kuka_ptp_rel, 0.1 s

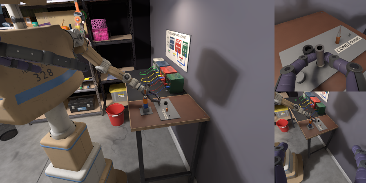R joints 85 70 -30 112 -83 41 165, 348 -256 1390, 26 80 -55, 97 -24 11, 126, tips 0 -74 146, 0 74 147. L joints 10 40 -24 59 -11 10 128, 507 436 885, 85 -20 -49, -23 -97 0, 11, tips 0 14 146, 0 -14 146. Torso joints 666. Base. Camera 565 -479 1468, -21 85 -48, 98 20 -7

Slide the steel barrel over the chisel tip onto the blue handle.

L: PTP_REL {A1 -2.45, A2 1.43, A3 2.07, A4 5.62, A5 0.34, A6 -4.16, A7 1.87}
L: GRIP(0.0)
